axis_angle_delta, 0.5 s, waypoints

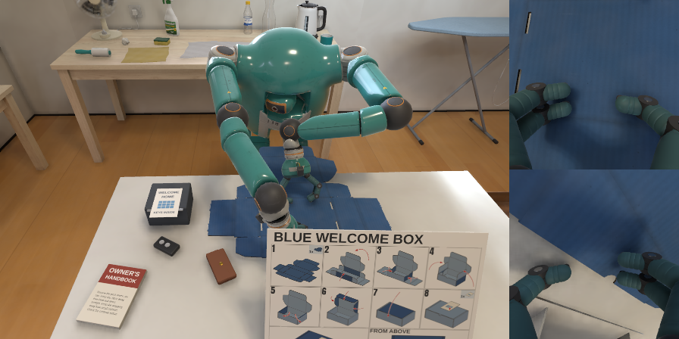R 688 -35 7, -3 28 -96, -75 63 21, 48, tips 0 -33 129, 12 32 131, -12 32 131. L 495 19 7, 50 14 -85, 5 -99 -13, 45, tips 0 31 128, 12 -32 130, -12 -32 131. Base. Camera 1193 -158 734, -77 3 -64, 3 100 1

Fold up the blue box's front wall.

right position: -1.8 0.0 -0.3; rotation: 0.51 0.84 0.17 0.2; gripper: 4.9; thumb: 0.0 -0.1 0.0; index: 0.0 0.0 0.0; middle: 0.0 0.0 0.0
left position: -0.1 0.3 -1.5; rotation: 0.93 0.36 -0.01 2.1; gripper: 5.4; thumb: 0.0 0.9 0.6; index: 0.0 0.0 0.0; middle: 0.0 -0.1 0.1
base: 0.0 0.0 0.0
